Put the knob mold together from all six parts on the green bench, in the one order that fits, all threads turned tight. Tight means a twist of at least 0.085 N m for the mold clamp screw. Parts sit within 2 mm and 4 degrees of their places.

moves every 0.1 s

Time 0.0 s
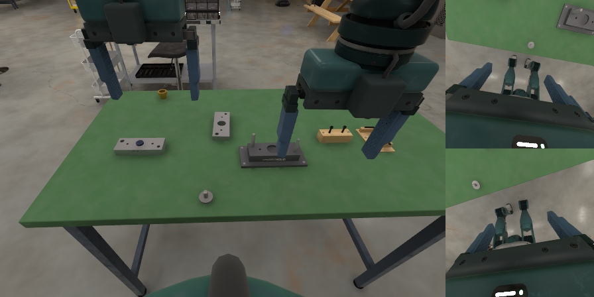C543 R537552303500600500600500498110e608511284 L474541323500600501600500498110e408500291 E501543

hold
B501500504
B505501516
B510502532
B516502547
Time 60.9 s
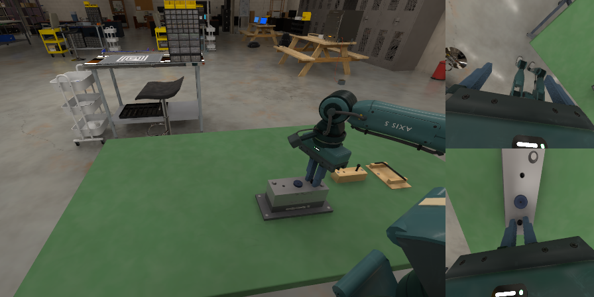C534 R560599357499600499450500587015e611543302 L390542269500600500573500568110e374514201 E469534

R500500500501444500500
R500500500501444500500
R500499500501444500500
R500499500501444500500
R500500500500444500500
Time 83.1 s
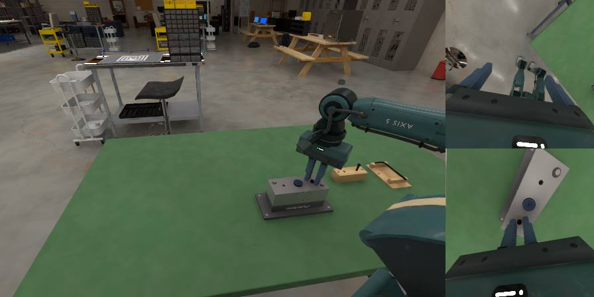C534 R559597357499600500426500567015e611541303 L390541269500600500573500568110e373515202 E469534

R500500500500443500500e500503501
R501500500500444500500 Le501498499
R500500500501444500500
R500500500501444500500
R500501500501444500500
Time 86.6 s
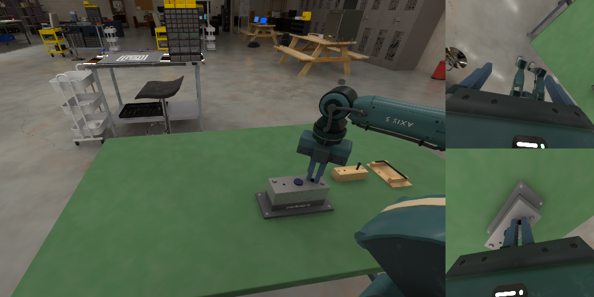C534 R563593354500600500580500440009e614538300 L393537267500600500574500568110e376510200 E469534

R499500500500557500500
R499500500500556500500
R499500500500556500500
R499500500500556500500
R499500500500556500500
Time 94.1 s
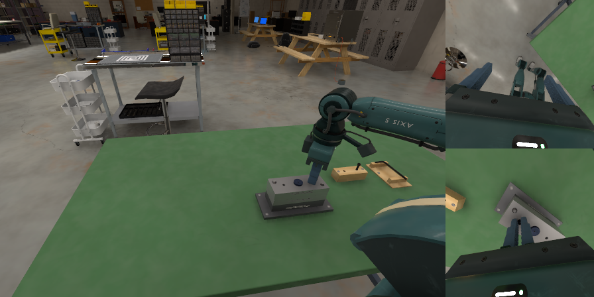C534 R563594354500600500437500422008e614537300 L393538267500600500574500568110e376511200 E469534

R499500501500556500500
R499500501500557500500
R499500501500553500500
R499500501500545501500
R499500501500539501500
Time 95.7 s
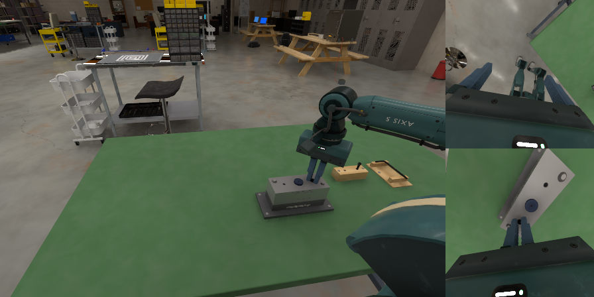C534 R563593354500600500420500559008e614537300 L393537267500600500574500568110e376511200 E469534

R500500500500500500510
R500500500500500500507
hold
hold
R500494500500499500500
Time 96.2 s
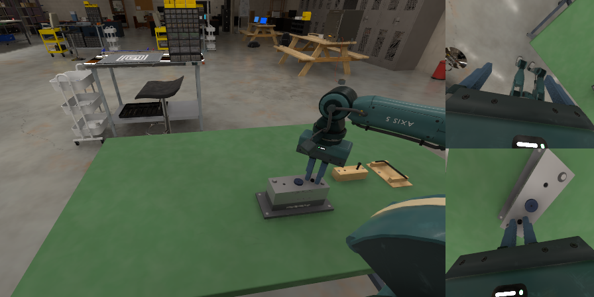C534 R563593354500600500419501559015e614537300 L393537267500600500574500568110e376511200 E469534

R500482500500497501500
R508479505501487501515
R524486513501471500500
R537496520500460500500
R544503524500456500500
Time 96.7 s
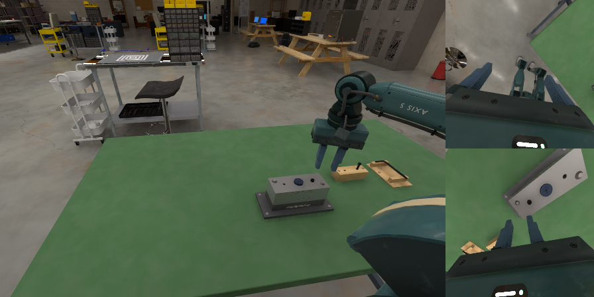C534 R574587360499600500402499519030e615536298 L393537267500600500574500568110e376511200 E469534

R545506525501456500500
R545506524502455499500
R544507524501455499500
R544508524501456499500
R543510524501456499500
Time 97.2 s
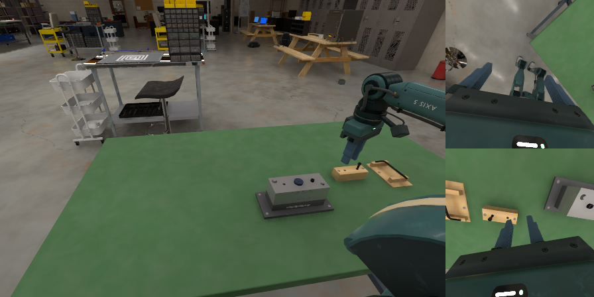C534 R598590372499600500418499443030e615536299 L393537267500600500574500568110e376511200 E469534

R543512524501456499500
R537512521501461499500
R528510516501470500500
R517507510501481500500
R507503504501491499500
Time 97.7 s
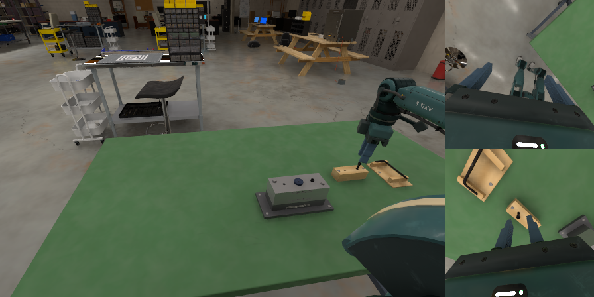C534 R613595380499600500459499409030e611539305 L393537267500600500574500568110e376511200 E469534

hold
R500500500
hold
R500504501
R500509501
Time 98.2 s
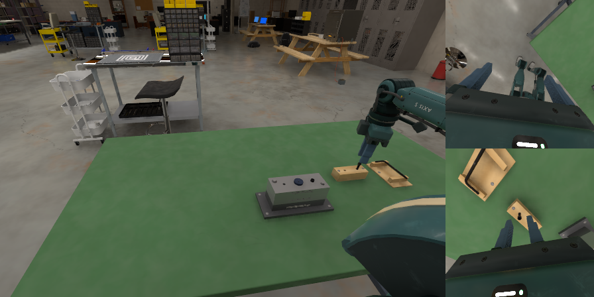C534 R613596380500600500460500408030e611540305 L393537267500600500574500568110e376511200 E469534

R500513501
R500514500
R500511500
hold
hold
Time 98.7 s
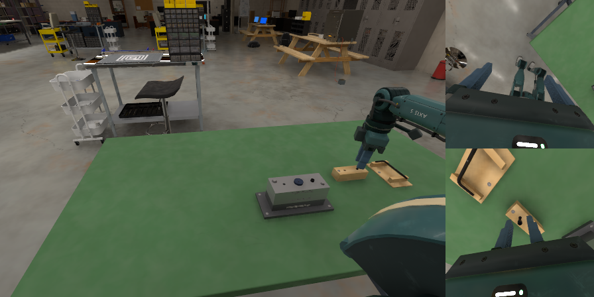C534 R613601380500600500460500408030e610540306 L393537267500600500574500568110e376511200 E469534

hold
R500499500500500500470
hold
R500500500
hold
hold
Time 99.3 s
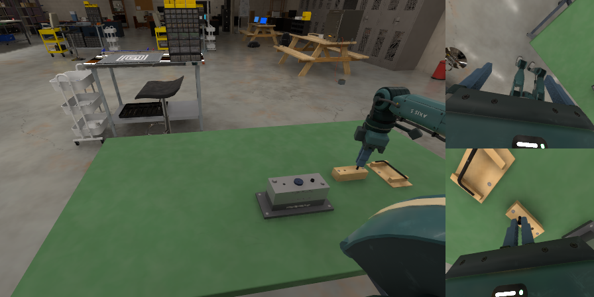C534 R613601380500600500460500408008e611540306 L393537267500600500574500568110e376511200 E469534

hold
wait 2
R500489500
R500476500
R500464500500494500500
R498460500500485500500
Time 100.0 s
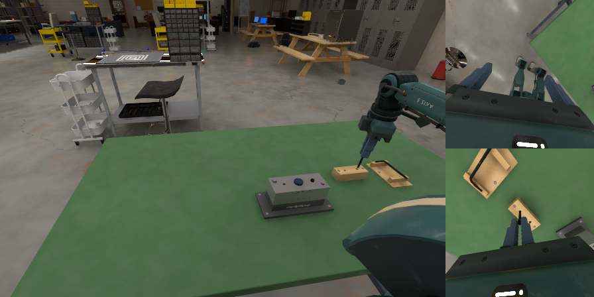C534 R613590380500600500466500406008e611539305 L393537267500600500574500568110e376511200 E469534

R491460497500473500500
R481465492500463500500
R469477486500458499500
R459489482500456500500
R453497479499456500500
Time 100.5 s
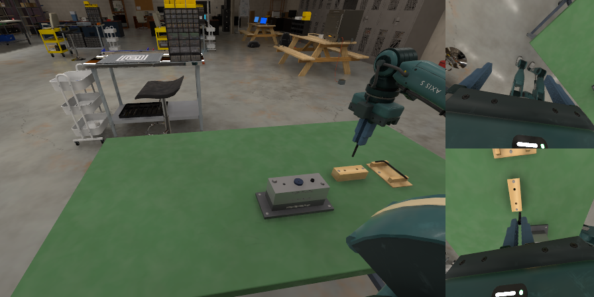C534 R598577374500600501535501406008e613537303 L393537267500600500574500568110e376511200 E469534

R451499479499457500500
R450500478499457500500
R450500478499456501500
R450500478499456501500
R450500478500456501500
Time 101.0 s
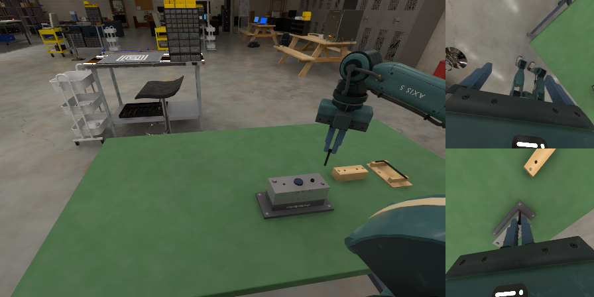C534 R572577363501600500592500460008e613537302 L393537267500600500574500568110e376511200 E469534

R451500478500456501500
R451500479500457501500e490504514
R453502480499458500500e488504517
R457503481500461500500e487504518
R466506485500469500500e489504514 Le500501499
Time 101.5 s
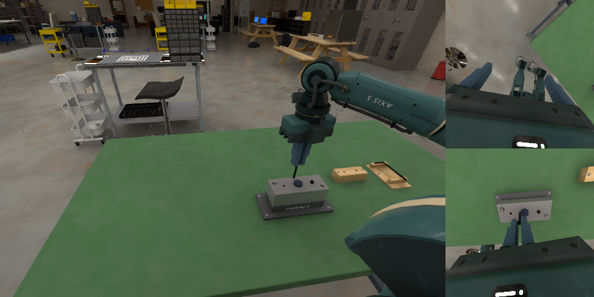C534 R545582356500600500594499534008e604544312 L390542269500600500573500568110e373515202 E469534

R476506489500478501500
R488504495500488501500
R496502498
hold
hold
R500501500499501500500
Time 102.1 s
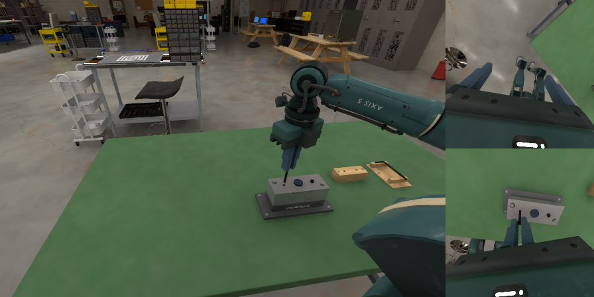C534 R543580351500600500588500548008e605541312 L393538267500600500574500568110e376511200 E469534

R500503501
R500505501499500499500
R500506500
R500506500
R500506500
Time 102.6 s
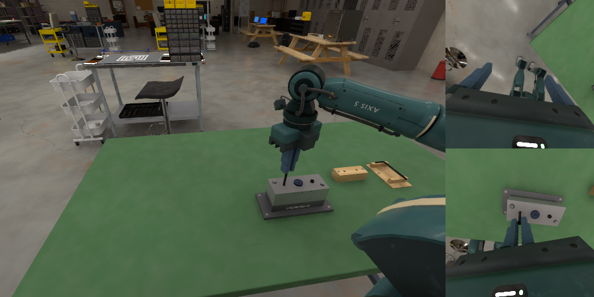C534 R543582351500600499588500547008e605541312 L393538267500600500574500568110e376511200 E469534

R500506500
R500506500
R500506500
R500506500
R500506500
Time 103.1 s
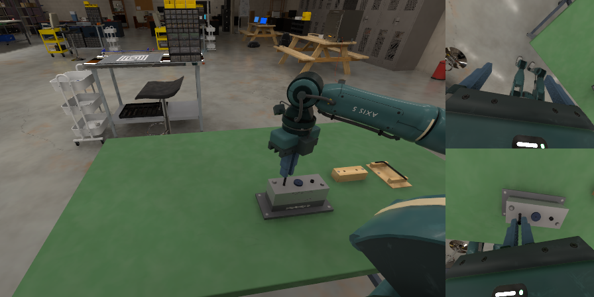C534 R543586351501600499588500547008e605542312 L393538267500600500574500568110e376511200 E469534

R500506500
R500505500
R501505500
R501506500
R500506500
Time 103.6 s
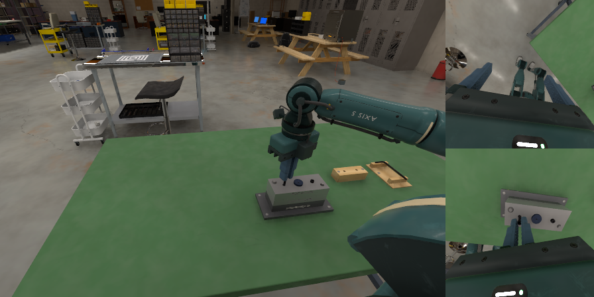C534 R544589351501600499588500547008e606542312 L393538267500600500574500568110e376511200 E469534

R500506500
R500506500
R500506500
R500505500
R500505500
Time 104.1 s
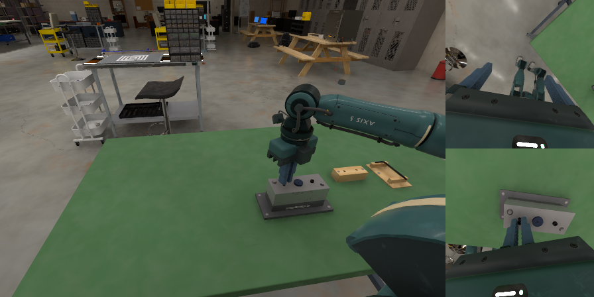C534 R544592351501600499588500547008e606542312 L393538267500600500574500568110e376511200 E469534

R500506500
R500505500
hold
hold
R500502500499521500500
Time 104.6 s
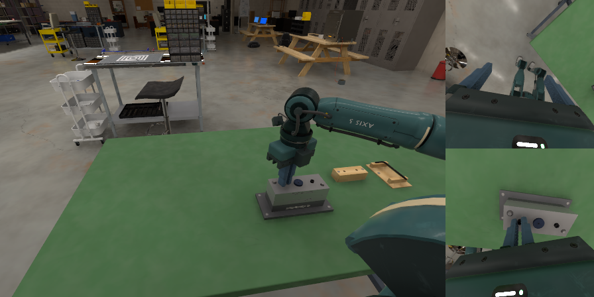C534 R543593351500600499588500547008e606542312 L393538267500600500574500568110e376511200 E469534

R500502500499543500500
R500502500499553500500
R500502500499554500500
R500502500499554500500
R500502500499554500500
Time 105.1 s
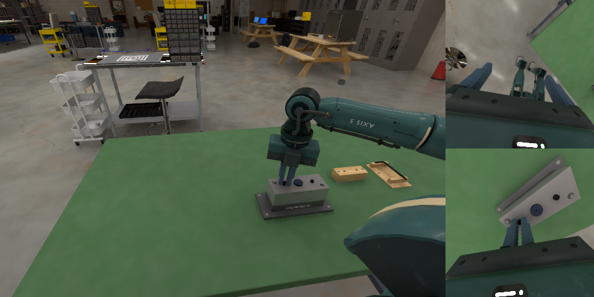C534 R543593352499600499593500463008e606542311 L393538267500600500574500568110e376511200 E469534

R500502500499554499500
R500502500499554499500
R500502500499554500500
R499502500500554500500
R499502500499554500500
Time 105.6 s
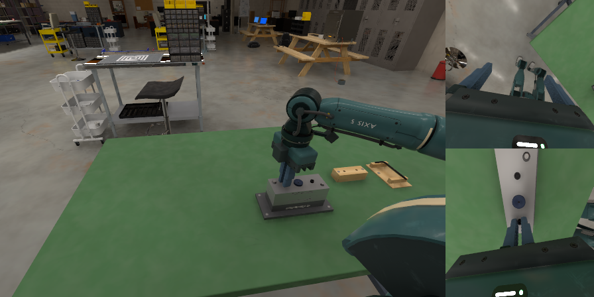C534 R543593351499600500522500402008e607543311 L393538267500600500574500568110e376511200 E469534

R499502500499554500500
R499502500499554500500
R500502500499554500500
R500502501499554500500
R500502501499554499500e500498502
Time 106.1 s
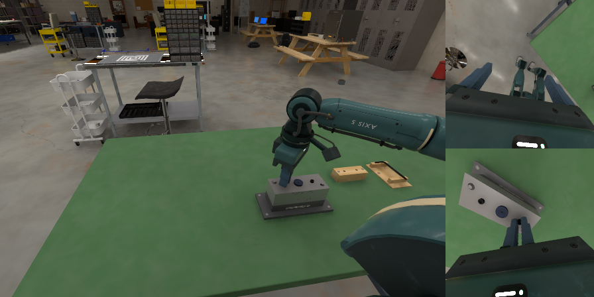C534 R543593351499600500431499427008e607543311 L393538267500600500574500568110e376511200 E469534

R500502501499553499500
R500502501500554499500
R500502501500554500500
R500502501500554500500
R500502501499554500500
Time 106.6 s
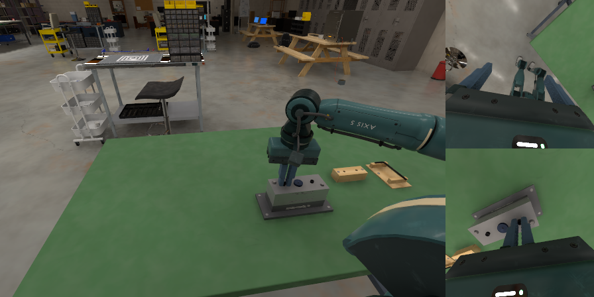C534 R540597354500600501401500515008e603546314 L390541269500600500573500568110e374515202 E469534

R500502501499554499500
R500502501499554499500
R500502501500554500500
R500502501500554500500
R500502501499554500500
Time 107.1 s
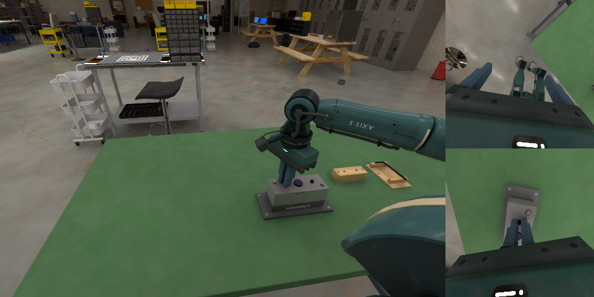C534 R540597354501600501448500585008e603546314 L390541269500600500573500568110e373515202 E469534

R501502501499554500500
R501502500499551499500
R501502500499533499500
hold
hold
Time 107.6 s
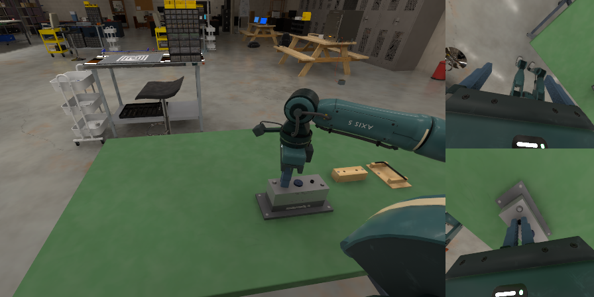C534 R540597354501600499521500598008e603547315 L390541269500600500573500568110e374515202 E469534

hold
R500500500500500500500
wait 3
R500500500500500500510
R500500500500500500507
hold
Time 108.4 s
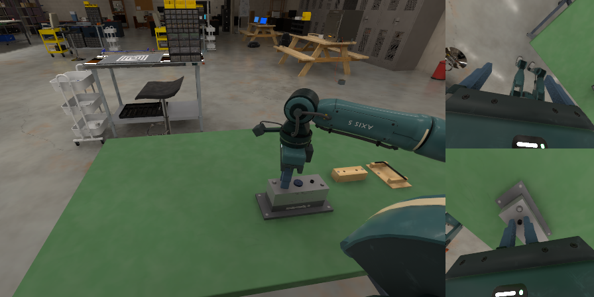C534 R540597354501600499522500598018e603547314 L390541269500600500573500568110e373515202 E469534

hold
R500500500500492500500
R500501500500471500500
R500501501501453500500
R500501501501445501500
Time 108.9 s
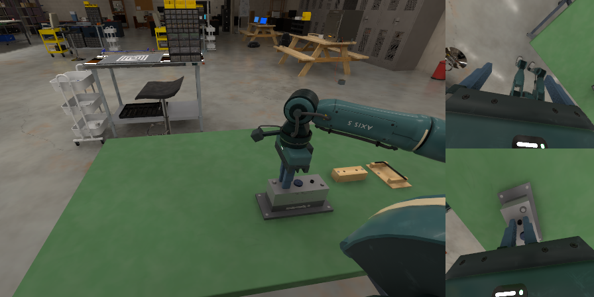C534 R540597354501600500485500599015e602547315 L390541269500600500573500568110e373515202 E469534

R500500500501444501500
R500500500500444500500
R500500500501444500500
R500500500501444500500
R500500500501444500500
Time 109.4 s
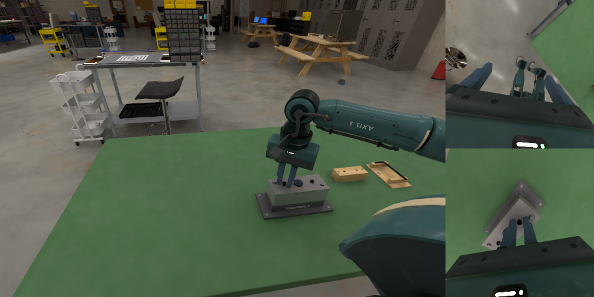C534 R540597354500600500412500547015e603547314 L390541269500600500573500568110e373515202 E469534

R500499500500444500500
R500499500500444500500
R500500500500444501500
R500500500501444501500
R500500500501444500500
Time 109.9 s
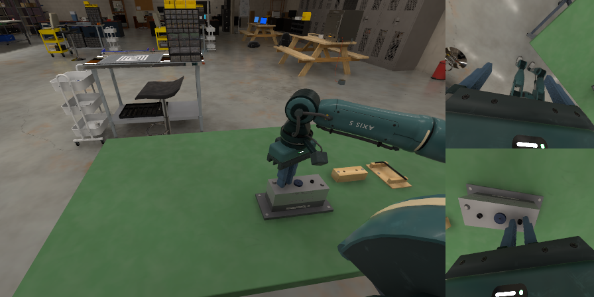C534 R540597354500600500419500441015e603547314 L390541269500600500573500568110e373515202 E469534

R500500500501444500500
R500500500500444500500
R500499500500444500500
R500500500500444500500
R500500500501444501500
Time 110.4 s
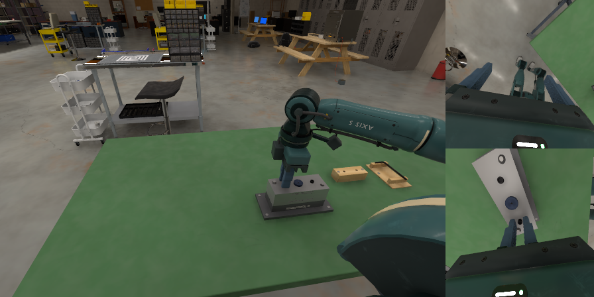C534 R540597354500600500508500400015e603547314 L390541269500600500573500568110e373515202 E469534

R500500500501444501500e501496500
R500500499501444500500
R500499500501444500500
R500500500500444500500
R500500500500444500500
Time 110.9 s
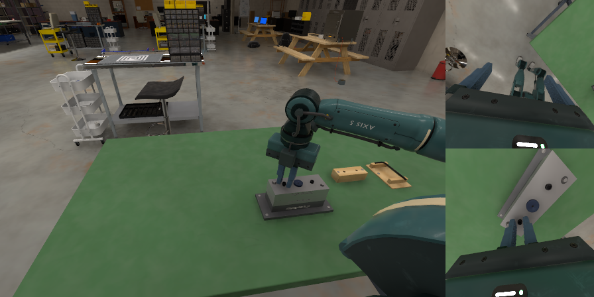C534 R540597354500600500589500455015e603547314 L390542269500600500573500568110e373515202 E469534

R500500500501444500500
R500500500501444500500
R500500500501444500500
R500500500500444500500
R500500500500452500500
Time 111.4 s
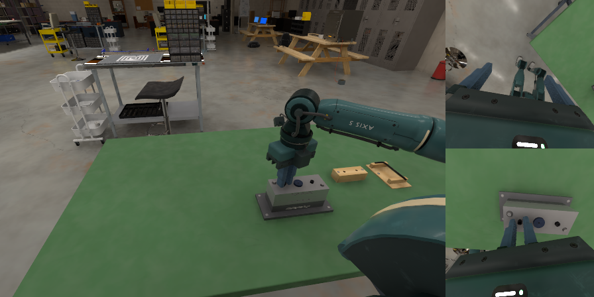C534 R540597354500600500585500552015e603547314 L390542269500600500573500568110e373515202 E469534

R500500500500473500500
hold
hold
R500500500500500500485
hold
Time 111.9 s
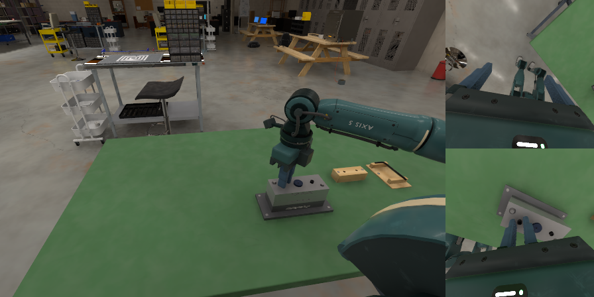C534 R540597354500600500570500571013e603547314 L390541269500600500573500568110e373515202 E469534

hold
hold
R500500500500509500500
R500500500500530500500
R500500500500547500500
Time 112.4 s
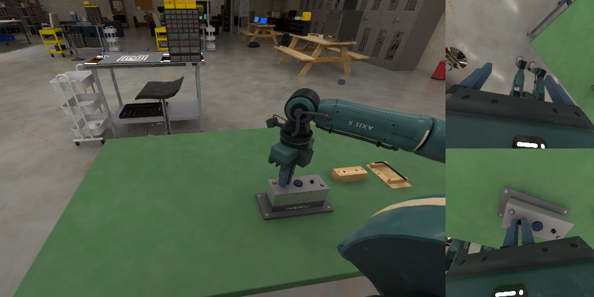C534 R540597354500600500582500557009e603547314 L390541269500600500573500568110e373515202 E469534

R500500500500554500500
R500500500499556500500
R500500500499557500500
R500500500499556500500
R500500500499555500500
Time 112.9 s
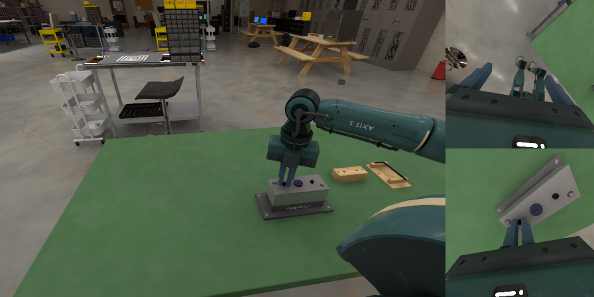C534 R540597354500600500592500460009e603547314 L390541269500600500573500568110e373515202 E469534

R500500500499556500500
R500500500499557499500e500497502
R499500500499556499500
R499500500500556500500
R499500500500556500500
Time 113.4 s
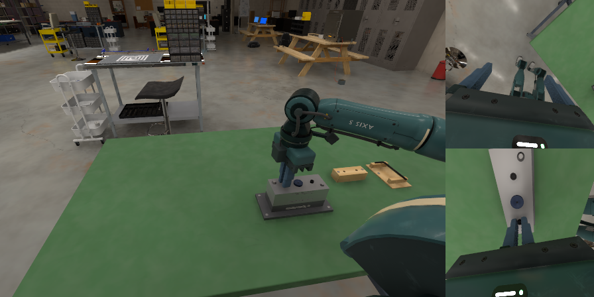C534 R540597354500600500515500401009e603546314 L390541269500600500573500568110e373515202 E469534

R499500500499556500500
R499500500499556500500
R500500501500556500500
R500500501500556500500
R500500501499557500500
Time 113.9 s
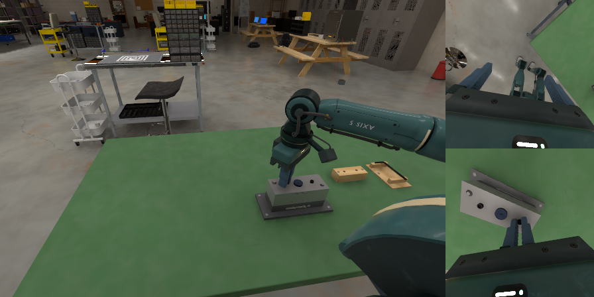C534 R540597354500600500423500436009e603547314 L390541269500600500573500568110e373515202 E469534

R500500501499556499500
R500500501499556499500
R500500501500557500500
R500500501500557500500
R500500501500556499500
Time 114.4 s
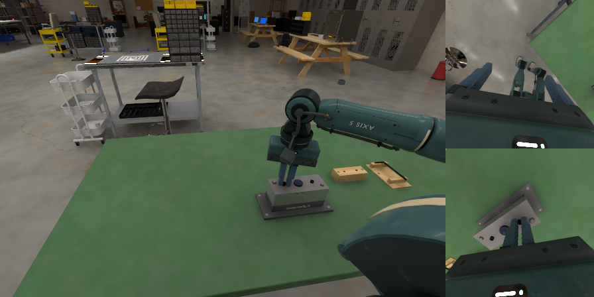C534 R540597354500600500406500533009e603547314 L390541269500600500573500568110e373515202 E469534

R500500501499555499500
R500500501499556500500
R500500501500556500500
R500500501500556499500
R500500500499557499500
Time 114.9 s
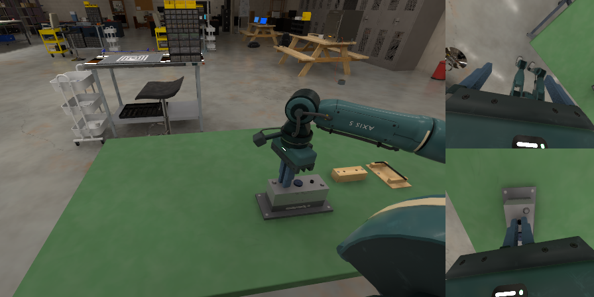C534 R540597354500600500468500595009e603547314 L390541269500600500573500568110e373515202 E469534

R500500500499548500500e501498500
R500500500500527500500
hold
hold
R500500500500500500510
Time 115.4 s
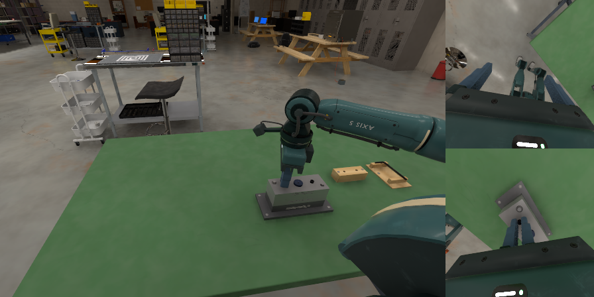C534 R540597354500600500522500597009e603547314 L390541269500600500573500568110e373515202 E469534

R500500500500500500506
hold
hold
R500500500500498500500
R500500500500481500500
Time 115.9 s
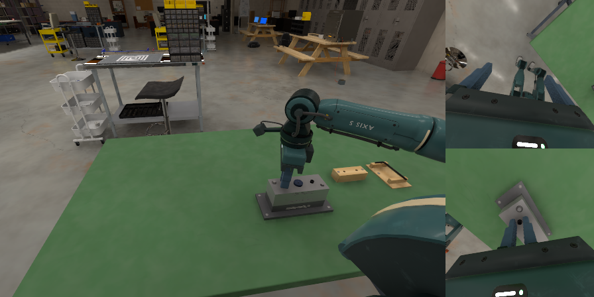C534 R540597354500600500522500598015e603547314 L390541269500600500573500568110e373515202 E469534

R500500500500460500500
R500500500500447500500
R500500500501444500500
R500500500501444501500
R500500500501444501500
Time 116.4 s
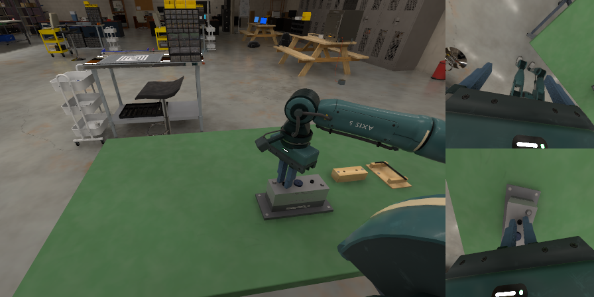C534 R540597354500600500438500579015e603547314 L390541269500600500573500568110e373515202 E469534

R500500500501444500500
R500500500501444500500
R500500500500444500500
R500500500500444500500
R500500500501444500500
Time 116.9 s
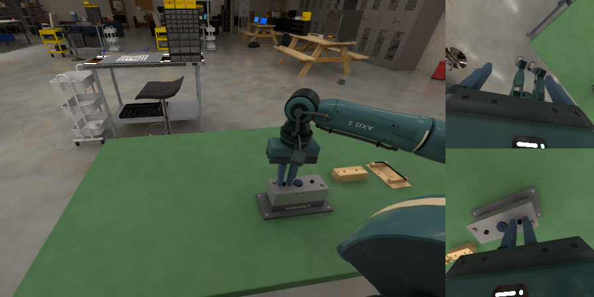C534 R540597354500600499401500488015e603547314 L390541269500600500573500568110e373515202 E469534

R500500500501444501500e501496500
R500499500501444501500
R500499501501444500500
R500500500501444500500
R500500500500444500500
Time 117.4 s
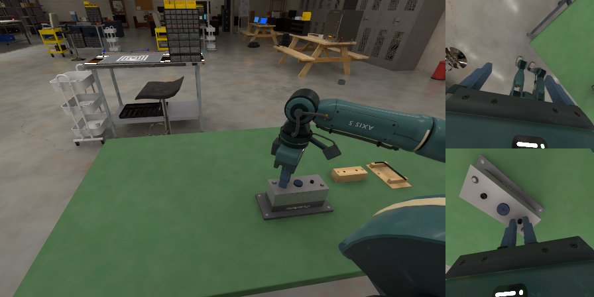C534 R540597354500600500458500409015e603547314 L390542269500600500573500568110e373515202 E469534

R500500500500444500500
R500500500500444500500
R500500500501444501500
R500500500501444501500
R500500500501444500500
